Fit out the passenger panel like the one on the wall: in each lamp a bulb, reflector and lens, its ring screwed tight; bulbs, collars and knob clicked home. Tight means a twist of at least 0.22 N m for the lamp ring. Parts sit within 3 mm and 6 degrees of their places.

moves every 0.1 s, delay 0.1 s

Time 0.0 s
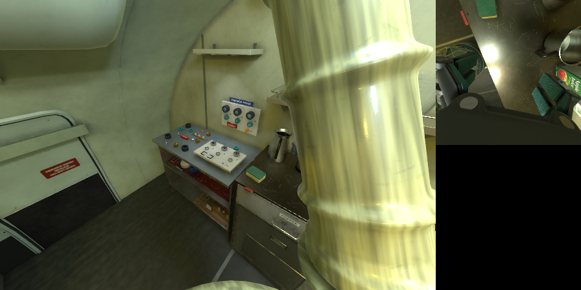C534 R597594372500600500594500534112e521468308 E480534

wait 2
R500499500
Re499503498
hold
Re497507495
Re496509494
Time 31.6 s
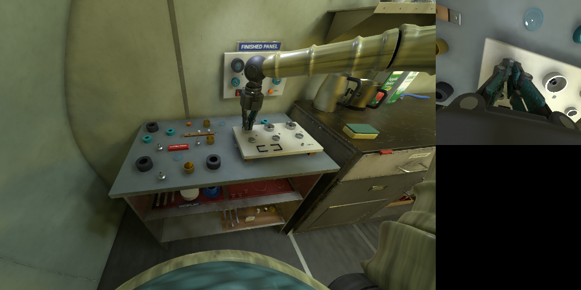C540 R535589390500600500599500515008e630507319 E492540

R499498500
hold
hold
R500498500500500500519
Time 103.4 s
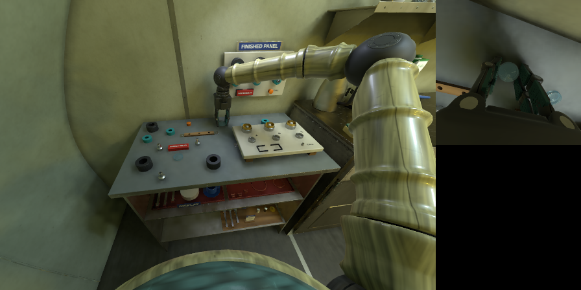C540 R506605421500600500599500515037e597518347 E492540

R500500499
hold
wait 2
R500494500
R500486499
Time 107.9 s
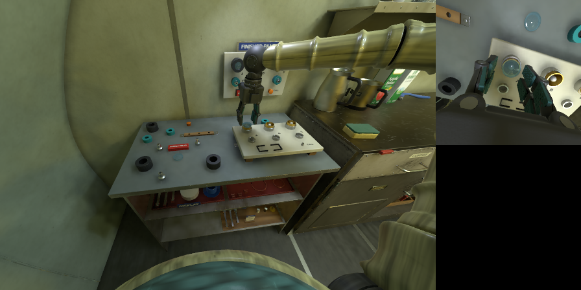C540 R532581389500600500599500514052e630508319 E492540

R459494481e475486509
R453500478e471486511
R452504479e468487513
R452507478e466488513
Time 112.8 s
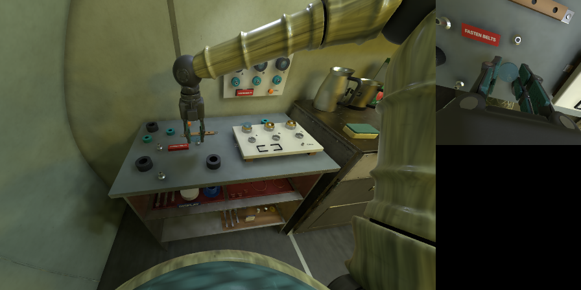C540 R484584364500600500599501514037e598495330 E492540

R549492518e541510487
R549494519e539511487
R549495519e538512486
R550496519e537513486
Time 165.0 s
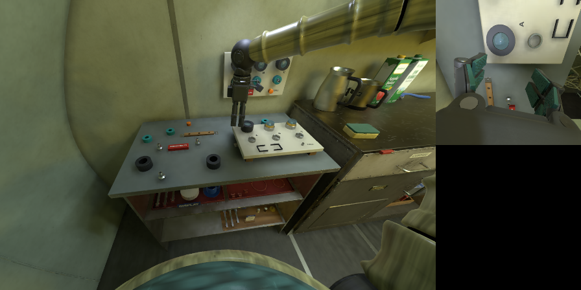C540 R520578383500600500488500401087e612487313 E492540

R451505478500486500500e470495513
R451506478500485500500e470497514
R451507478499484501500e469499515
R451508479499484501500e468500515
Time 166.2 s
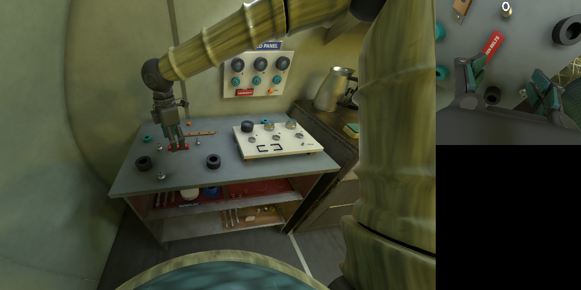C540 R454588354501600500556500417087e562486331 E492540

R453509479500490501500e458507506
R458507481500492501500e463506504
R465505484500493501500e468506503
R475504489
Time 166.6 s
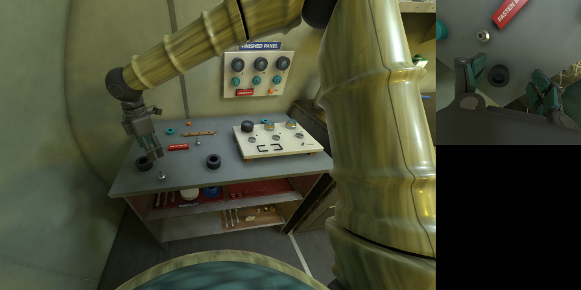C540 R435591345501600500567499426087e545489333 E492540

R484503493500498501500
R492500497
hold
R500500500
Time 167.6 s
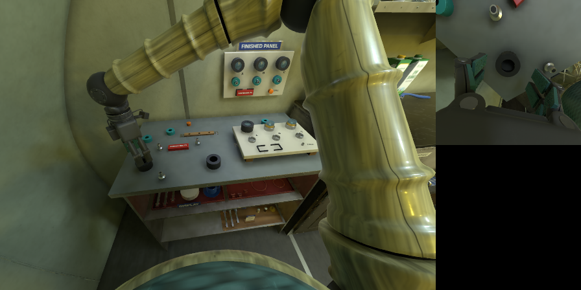C540 R429592343500600500569500428087e541489333 E492540

hold
hold
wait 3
R499505501500500500484
R499512501
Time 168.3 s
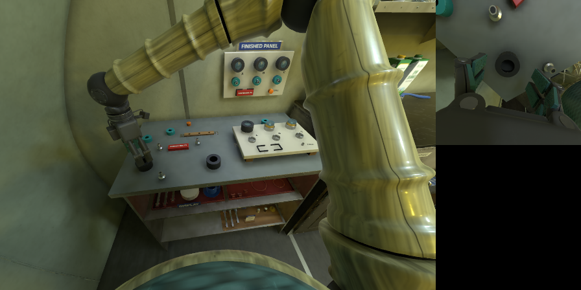C540 R430592343500600500569500428087e541489333 E492540

R499519501e495508507
R500521501e494510508
R500519501
R500513500
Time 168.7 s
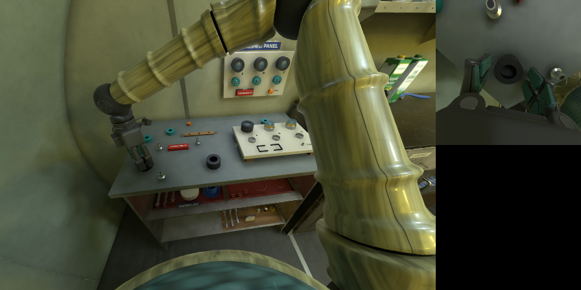C540 R429600343500600500569500428071e539492335 E492540

R500506500
R500502500
hold
R500500499500500500479
hold
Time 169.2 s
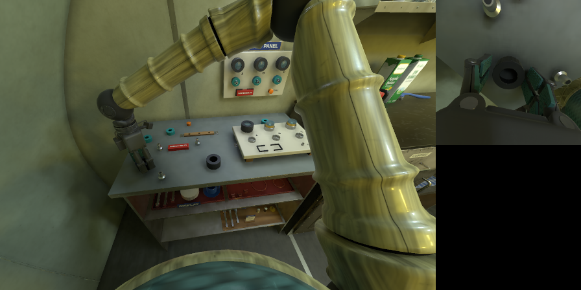C540 R429602343500600500569500428071e538493336 E492540

R500500500
hold
hold
hold
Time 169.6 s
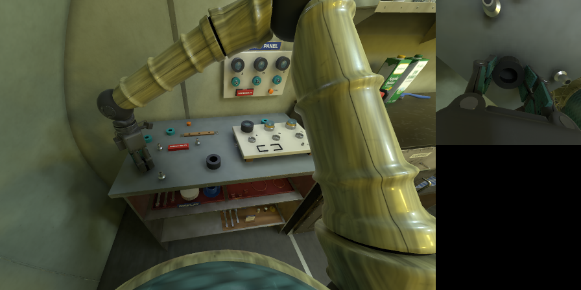C540 R429602343500600500569500428055e538493336 E492540

R501496500
R505492502
R515491505500499500500e517498501
R525491509500498500500e527499503
R536490514500496500500e538499503
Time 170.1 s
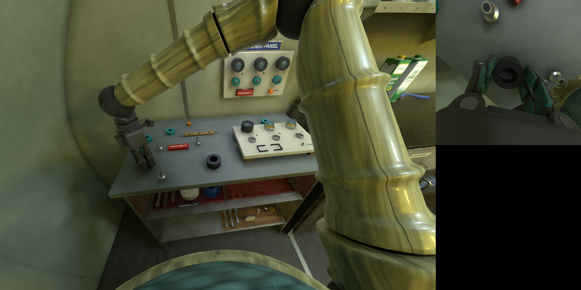C540 R434600345500600500570500428055e545492336 E492540

R544487517500494499500e546499501
R549487518499493499500e550501500
R550487519499492499500e552503499
R550486519500490499500e553505498
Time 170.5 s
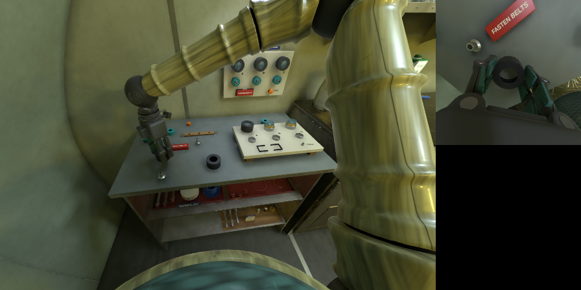C540 R453594352500600499576500435055e566492336 E492540

R550486519500489499500e552507497
R550486519500488499500e552508495
R550486519500487499500e551510493
R550486519500487499500e550512492
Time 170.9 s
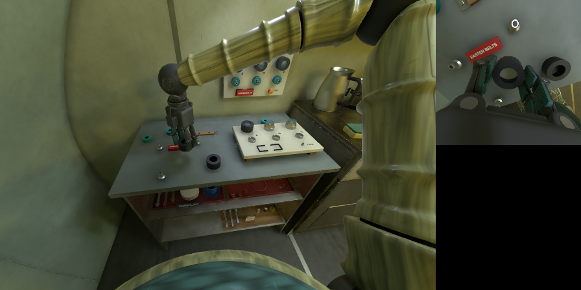C540 R474589360500600500586500449055e589496334 E492540

R550486519500486500500e549513491
R550487519500486500500e547514489
R550488519500486499500e544515488
R550488519500486499500e542516487
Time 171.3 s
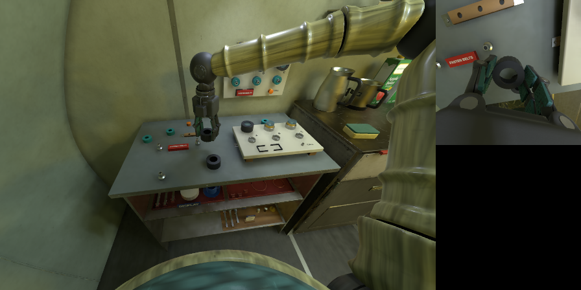C540 R496583368499600499595500467055e610502330 E492540

R550487519501486499500e541516486
R551488519501486499500e539517486
R551489519500487499500e536517485
R550490520500487499500e533517485
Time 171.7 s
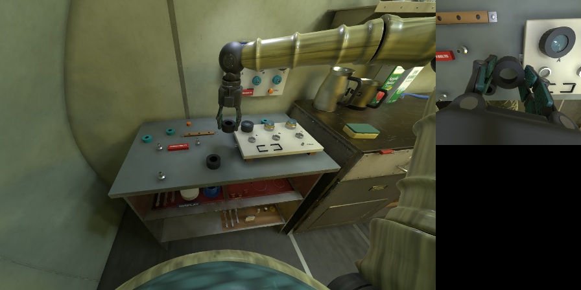C540 R515579375500600500599500485055e624508325 E492540

R550490520500488499500e531517485
R551492519500489499500e529517485
R551494520500491499500e527517485
R550496519500492499500e525517486
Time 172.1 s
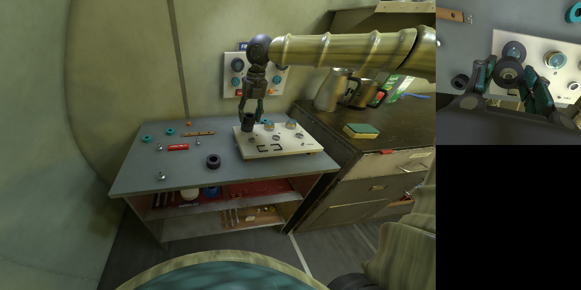C540 R539574385500600500600500505055e641518317 E492540

R547498519500493499500e522516487
R540503516500495499500e518514489
R531508512500497499500e514513492
R519510507501498499500
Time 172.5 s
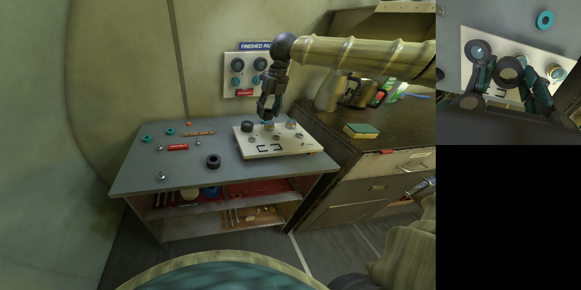C540 R556574391500600499599500513055e647523313 E492540

R509510504
R502506501
R500502500
hold
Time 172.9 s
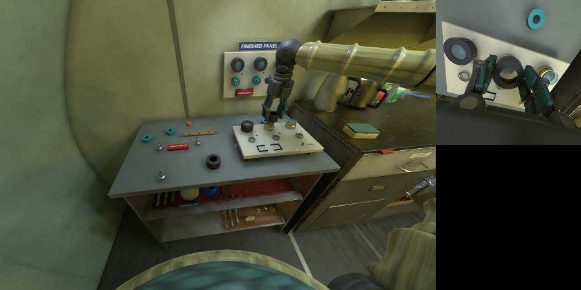C540 R562578393501600500599500515055e650526311 E492540

hold
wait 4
R499504500500494500500
R499509500500488500500
R499513500500484500500
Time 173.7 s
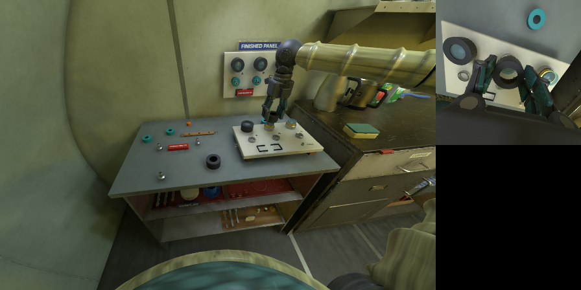C540 R562579394501600500598499521055e650527312 E492540

R499513500500483500500
R499512500500482500500
R500510500500481500500e503510503
R500507500500481500500
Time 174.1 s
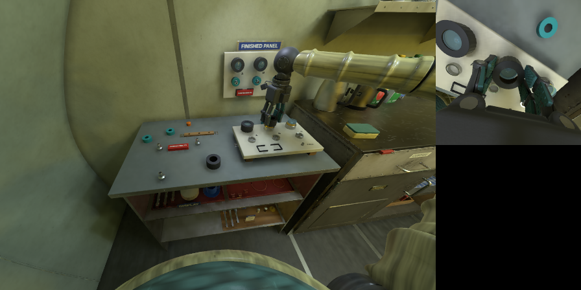C540 R562585394500600500589500545055e651530313 E492540

R500505499500482500500
R499503499500484500500
R499505500500486500500
R499503501500492500500
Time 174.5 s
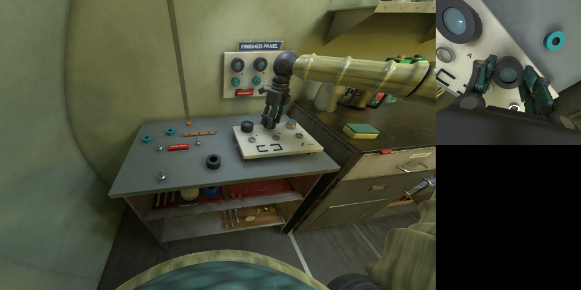C540 R562587394500600500576500565055e652532313 E492540

R499501500
hold
hold
R499501500500511500500
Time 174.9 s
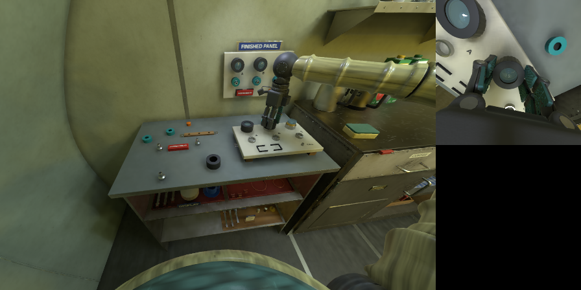C540 R562588394500600500571500570055e652532313 E492540

R499501500500524500500e500500500
R499501500500538500500
R499501501500548500500
R499501501500553500500e497492498
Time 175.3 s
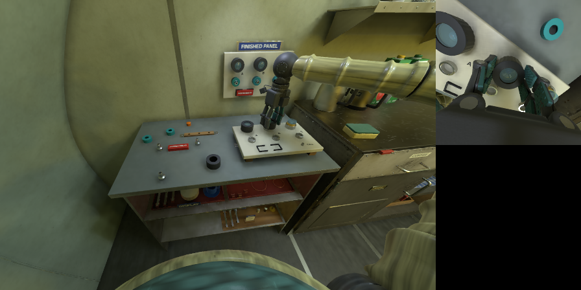C540 R562588394500600500596500527055e651530313 E492540

R499501501500553500500
R499501501500553500500e497491498
R499501501500554500500
R500501501500554500500e497490497
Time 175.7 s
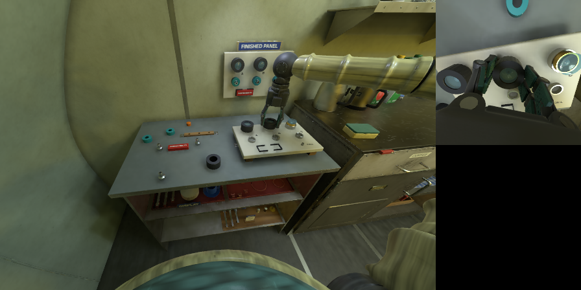C540 R562588394500600500587500451055e650526312 E492540

R500501500500554500500
R500501500500554500500e496490497
R500501500499554500500
R500501500499554500500e495489498
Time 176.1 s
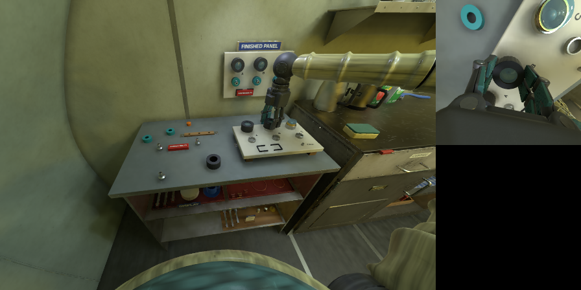C540 R562588394500600500526500403055e648521310 E492540

R500501500499552500500
R500501500499542500500e495490498
R500501500499531499500
R500501500499517500500
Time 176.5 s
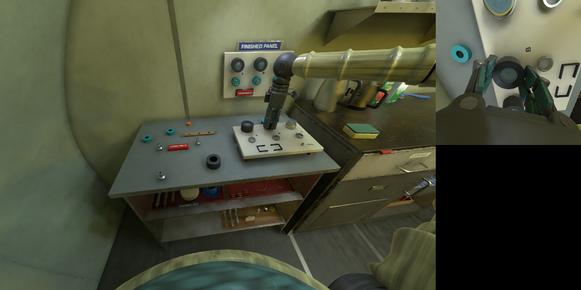C540 R562588394500600500469500405055e647517309 E492540

hold
hold
R500501499499500500510
hold
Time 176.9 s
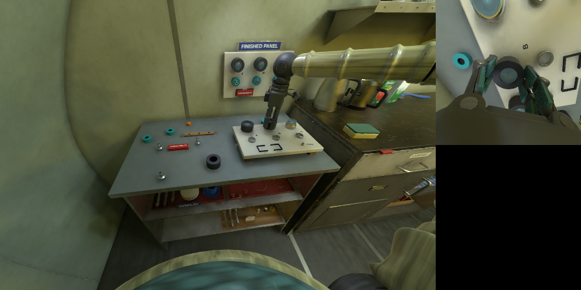C540 R562588394500600500460500408055e646516308 E492540

hold
R499500500500500500500
R499499500500498500500
R499499500500489500500e502505502
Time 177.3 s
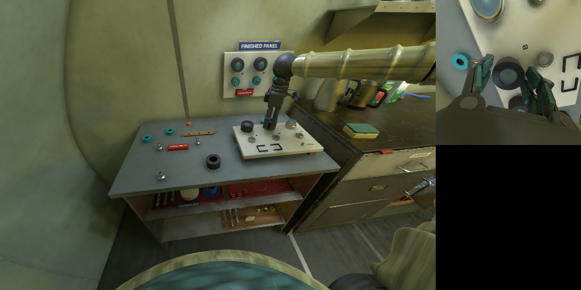C540 R562588394500600500460500408065e646516309 E492540

R500499500500477500500
R500500500500463500500e505511503
R499500500500453500500
R500500500500449500500e505513504
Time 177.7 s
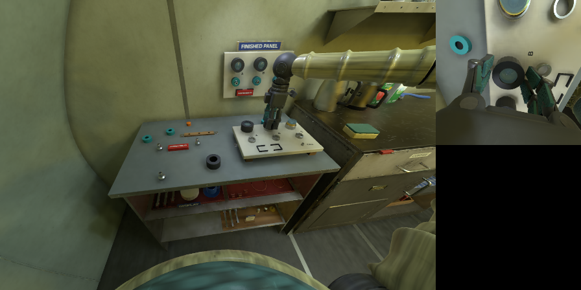C540 R562588394500600499511499401065e648520310 E492540

R500499500500448500500
R500500499500448500500e505513503
R499500499500448500500
R499501500500448500500e504512503
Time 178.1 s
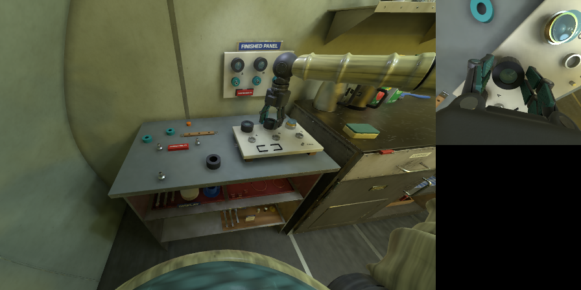C540 R562588394500600499577499437065e649525311 E492540

R499499500500448500500
R500500500500448500500e504511503
R500499500500448501500
R500501500500448500500e504512503
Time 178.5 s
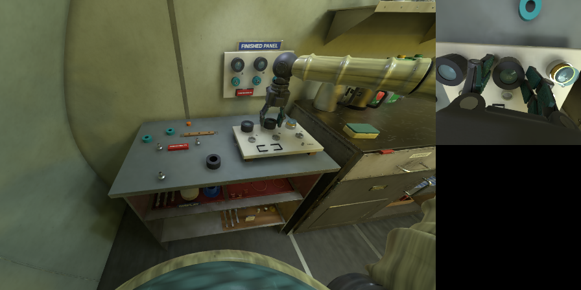C540 R562588394500600499600500509065e651529313 E492540

R499500500500448500500
R499500499500448500500
R499499499500448500500e503509502
R499499499500448500500
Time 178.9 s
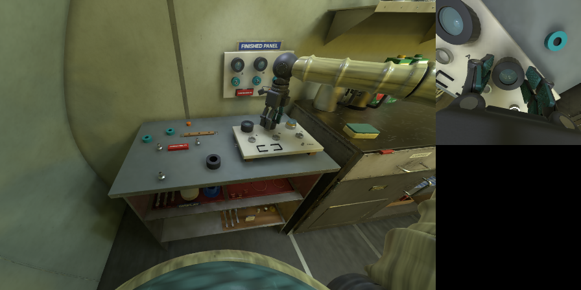C540 R562588394500600499572500570065e651532313 E492540

R500501501500448500500
R500500500500448501500e502509502
R500499499500448501500
R500500500501448500500
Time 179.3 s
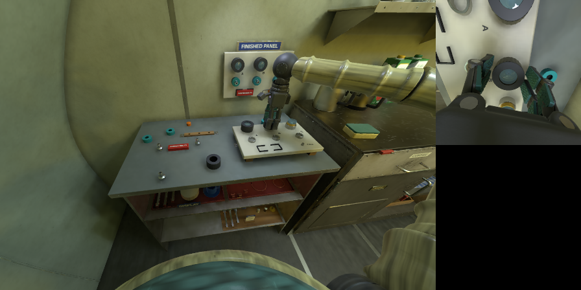C540 R562588394500600499493501600065e653536315 E492540

R499500500501448500500e502508502
R499499499500448500500
R500500500500448500500e501508503
R499500500500447500500
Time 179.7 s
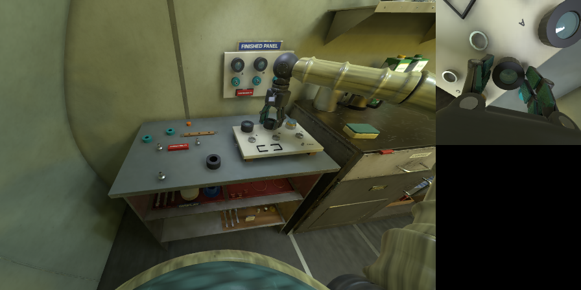C540 R562588394500600500425500566065e653540315 E492540

R499500500500448500500
R499499500500448500500e501507502
R500500499500448500500
R500500500500448500500
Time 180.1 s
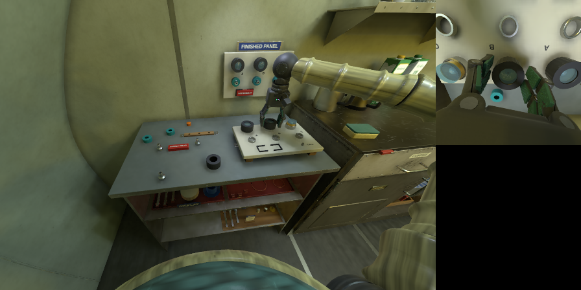C540 R562588394500600500400500503065e653541316 E492540

R500499500500455500500e501506501
R499499499500465500500
R500500500500479500500
hold
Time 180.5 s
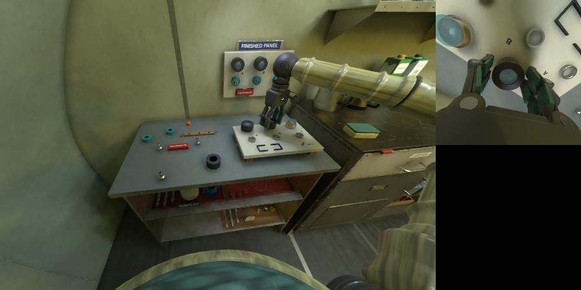C540 R562588393500600500416500446065e653543317 E492540

R499500500
R499500500500500500485
hold
hold
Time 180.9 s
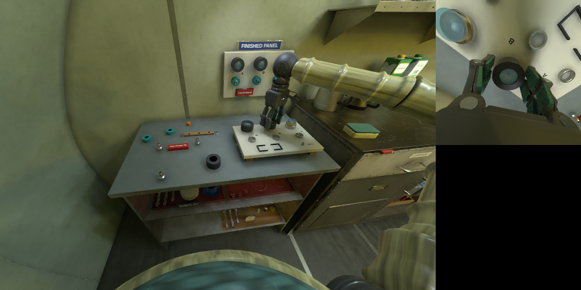C540 R562588394500600500418500443055e653543317 E492540

hold
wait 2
R500500499500512500500
R500500499500525500500
R500500499500537500500e500498499
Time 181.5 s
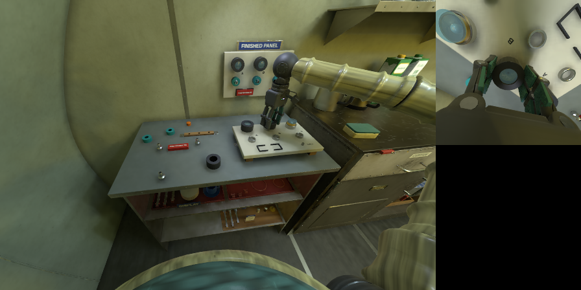C540 R562588394500600500414500449054e653543317 E492540

R499500499500547500500
R499500499500551500500e500497499
R499500499500552500500
R499500499500552500500
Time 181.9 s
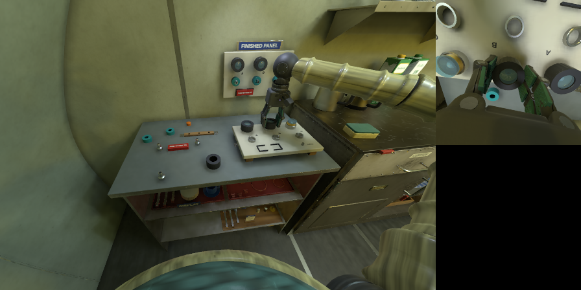C540 R562588394500600500402500520054e653541316 E492540

R499500499500552500500e498494499
R499500499500552500500
R499500500499552500500e499495499
R499500500499552500500
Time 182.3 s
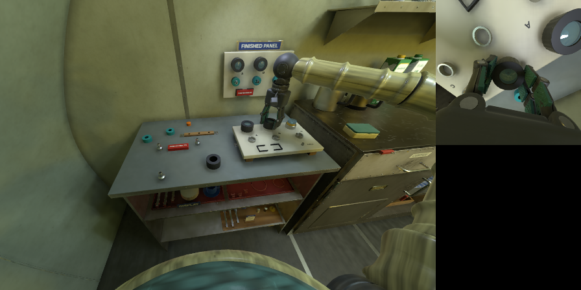C540 R562588394500600500444500583054e653538315 E492540

R499500500499552500500
R499500500499552500500e498493499
R499500500499552500500
R499500500499551500500e498494499
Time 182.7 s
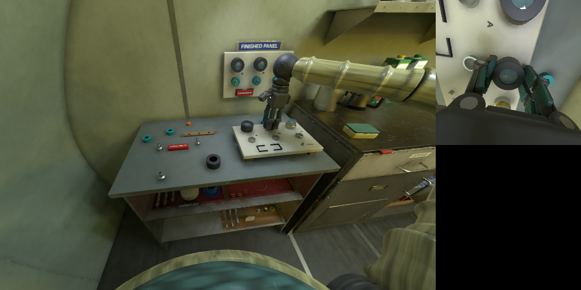C540 R562588394500600500509500600054e653536314 E492540

R499500500499551500500
R499500500499552500500e498493499
R499500500499552500500
R499500500499552500500e498493498
